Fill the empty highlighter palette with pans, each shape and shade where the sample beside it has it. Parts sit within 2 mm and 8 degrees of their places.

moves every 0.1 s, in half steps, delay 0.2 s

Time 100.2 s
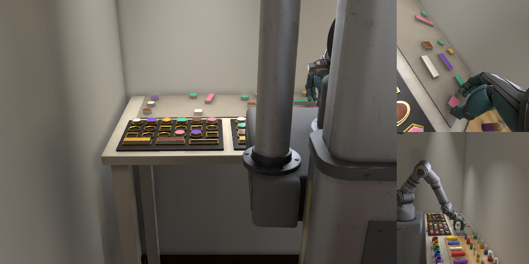C524 R576596514501600500483500599032t512517605i518562605m503562605e599484447

R500512500t500506500i500495500m500495500
R500506500t500505500i500495500m500495500
Rt500500499i500495500m500495500
Rt500503499i500499500m501500500
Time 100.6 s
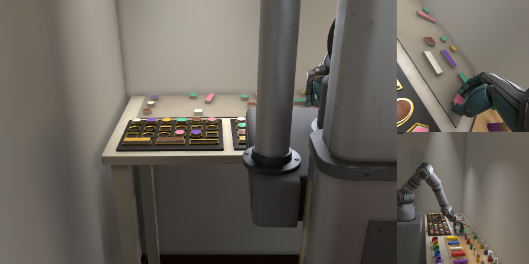C524 R576600514501600500483500599021t512523605i518557605m503557605e601487449

Rt501508498i500497499m501499499
Rt501513497i499495498m500499499
R500498500m500497499
R501488502t501512497i499493498
R498474501i500493498m500496499
R487460498500496500500t501511497
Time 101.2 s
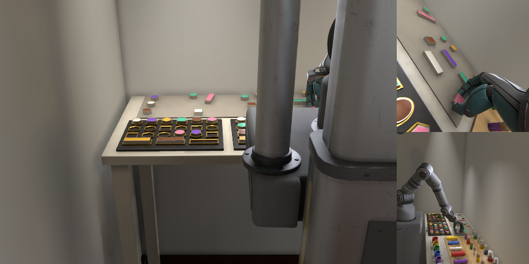C524 R576600513501600500483500599019t512525604i517556605m503556605e601487449

R470450492498488501500
R441458484498476501500
R414470477498466501500
R392484471500458500500
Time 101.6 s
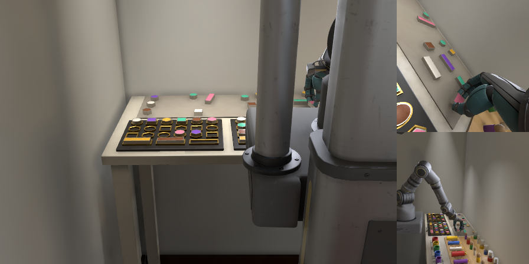C524 R575595513501600500481500598018t512525605i518556605m503556605e598484447

R380494467500452500500
R375498465500450500500
R372500465498448501500
R372498465499448503500
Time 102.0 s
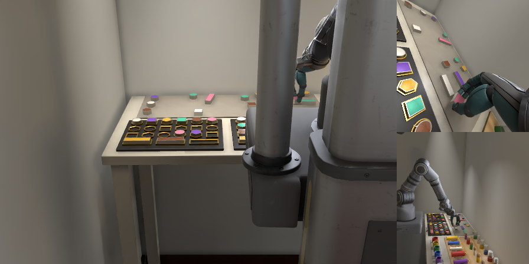C524 R560591509501600500462500592018t512525605i518556605m503556605e594481446

R373500466499448503500
R373500466501448502500
R371500467500448500500
R372498465500448500500
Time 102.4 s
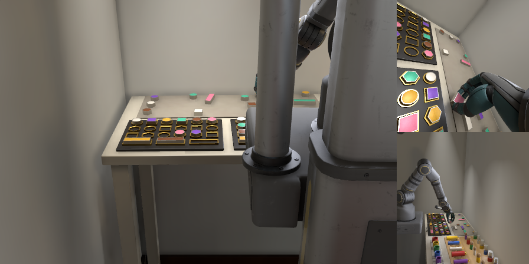C524 R540591503500600500438500578018t512525605i518556605m503556605e590481450

R372498465500450500500
R372500465498450501500
R372500465499450503500
R372500465499448503500
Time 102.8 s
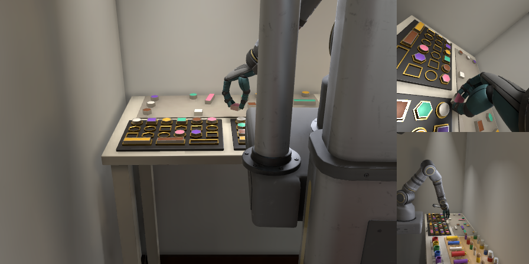C524 R519591498501600500418500557018t512525605i518556605m503556605e582483457

R372498465501448502500
R373498466500448500500
R377500466500450500500
R391502470500456500500
